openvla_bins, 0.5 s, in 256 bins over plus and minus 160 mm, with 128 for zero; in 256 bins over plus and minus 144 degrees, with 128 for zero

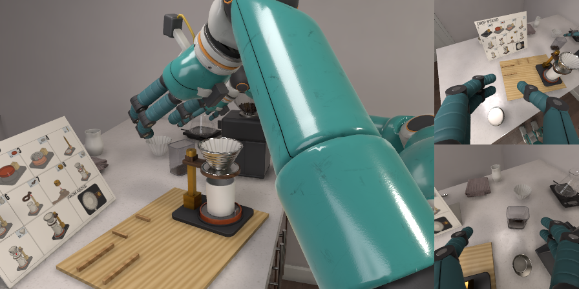R -65 -82 1197, -58 43 70, 66 -27 70, 116, tips 0 -67 145, 12 66 147, -12 66 146. L -79 -35 535, -52 46 72, 71 -24 67, 35, tips 0 27 145, 12 -26 147, -12 -26 146. Base. Camera 579, -1 -94 -35

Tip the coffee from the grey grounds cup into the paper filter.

111 173 195 128 131 129 234 128 128 128 128 128 128 128 128 128 128 128 128 128 128 128 72 128 128 128 128 128 128 128 128 128 128 128 128
